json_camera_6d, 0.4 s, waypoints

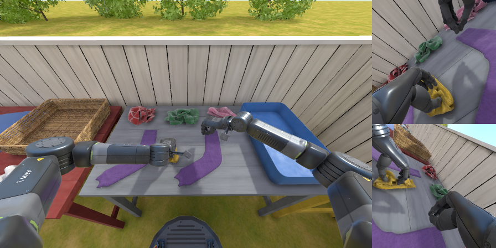R 103 48 681, -19 58 80, -76 -60 25, 0, tips 14 42 123, 22 51 126, 4 50 125, -13 51 122, -27 53 110. L -71 150 662, 1 62 78, -8 78 -62, 30, tips 15 -25 124, 21 -70 125, 4 -70 125, -13 -70 121, -27 -72 109. Base. Head 0 43. Camera 1386, 0 -70 -71
{"right": {"position": [0.103, 0.048, 0.681], "rotation": [-0.620, 0.557, -0.552, -0.761, -0.598, 0.250], "gripper": 0.000, "thumb": [0.014, 0.042, 0.123], "index": [0.022, 0.051, 0.126], "middle": [0.004, 0.050, 0.125], "ring": [-0.013, 0.051, 0.122], "little": [-0.027, 0.053, 0.110]}, "left": {"position": [-0.071, 0.150, 0.662], "rotation": [0.997, 0.057, -0.056, -0.079, 0.780, -0.621], "gripper": 0.030, "thumb": [0.015, -0.025, 0.124], "index": [0.021, -0.070, 0.125], "middle": [0.004, -0.070, 0.125], "ring": [-0.013, -0.070, 0.121], "little": [-0.027, -0.072, 0.109]}, "base": [0.000, 0.000, 0.000], "head": [-0.001, 0.751]}

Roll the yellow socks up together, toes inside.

{"right": {"position": [0.103, 0.048, 0.681], "rotation": [-0.620, 0.557, -0.552, -0.761, -0.599, 0.250], "gripper": 0.000, "thumb": [0.014, 0.044, 0.122], "index": [0.021, 0.048, 0.125], "middle": [0.004, 0.050, 0.125], "ring": [-0.013, 0.051, 0.122], "little": [-0.027, 0.053, 0.110]}, "left": {"position": [-0.071, 0.146, 0.659], "rotation": [0.997, 0.059, -0.054, -0.079, 0.795, -0.601], "gripper": 0.051, "thumb": [0.015, -0.011, 0.124], "index": [0.021, -0.080, 0.125], "middle": [0.004, -0.080, 0.125], "ring": [-0.013, -0.080, 0.121], "little": [-0.027, -0.083, 0.109]}, "base": [0.000, 0.000, 0.000], "head": [-0.001, 0.751]}
